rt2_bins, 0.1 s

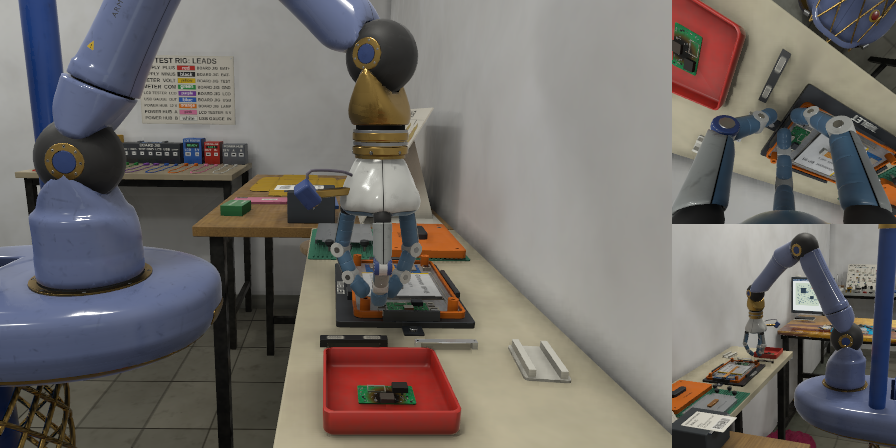R 454 -142 855, 1 -1 -100, 0 100 -1, 19, tips 0 -18 146, 15 9 146, -15 9 146. Base. Camera 398 -673 1047, 1 98 -22, 100 -1 1

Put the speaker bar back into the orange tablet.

0 122 122 124 129 128 128 219 128 128 128 128 128 128 128 128 128 128 128 128
